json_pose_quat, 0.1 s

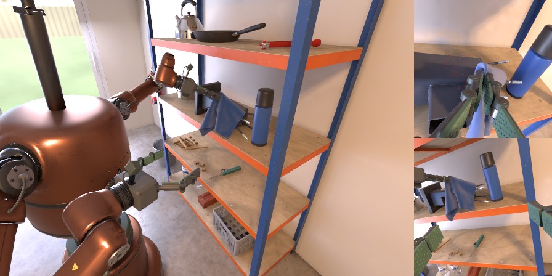R 488 -73 1096, 45 89 -7, 89 -45 -2, 138. L 530 417 1148, 85 34 -39, 37 -93 0, 4. Camera 659 -537 1455, -16 85 -49, 98 18 -1
{"right": {"position": [0.488, -0.073, 1.096], "rotation": [0.365, -0.627, -0.377, -0.576], "gripper": 0.138}, "left": {"position": [0.530, 0.417, 1.148], "rotation": [0.105, -0.819, -0.158, -0.541], "gripper": 0.004}}

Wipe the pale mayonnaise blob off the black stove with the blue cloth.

{"left": {"rotation": [0.104, -0.819, -0.157, -0.542], "gripper": 0.000}}
